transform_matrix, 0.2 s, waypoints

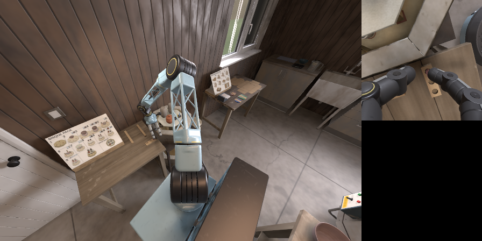R 635 -305 171, -9 -15 -98, -82 57 -1, 18, tips 0 -22 176, 30 123 159, 0 19 178, -30 124 157. Base. Head -52 46. Camera -11 140 1031, 42 -55 -72, -79 -61 0
matrix: -0.561 -0.823 -0.093 0.635 -0.810 0.568 -0.148 -0.305 0.174 -0.008 -0.985 0.171; gripper: 0.018; thumb: 0.000 -0.022 0.176; index: 0.030 0.123 0.159; middle: 0.000 0.019 0.178; ring: -0.030 0.124 0.157
base: 0.000 0.000 0.000
head: -0.913 0.803

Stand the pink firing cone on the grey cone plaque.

matrix: -0.642 -0.759 -0.108 0.640 -0.746 0.651 -0.137 -0.268 0.174 -0.008 -0.985 0.128; gripper: 0.017; thumb: 0.000 -0.021 0.176; index: 0.030 0.125 0.157
